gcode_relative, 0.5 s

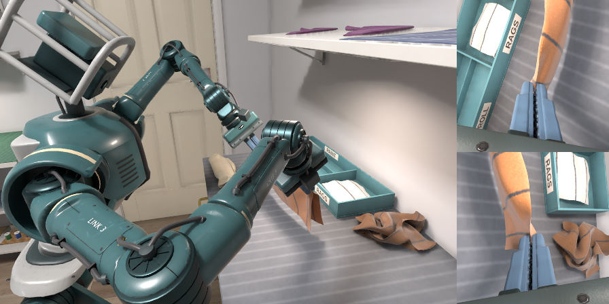R 536 -154 154, 42 46 -78, 82 17 54, 2. L 486 61 152, 57 -23 -79, -82 -19 -54, 2. Base. Camera 303 -709 498, 10 92 -39, 99 -13 -7

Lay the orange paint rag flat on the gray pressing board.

T1 G91 G1 X21.5 Y61.8 Z-6.2 A1.1 B-6.7 C6.3 S3.2
T2 G91 G1 X-4.2 Y55.3 Z-6.9 A1.4 B-6.7 C6.4 S5.5
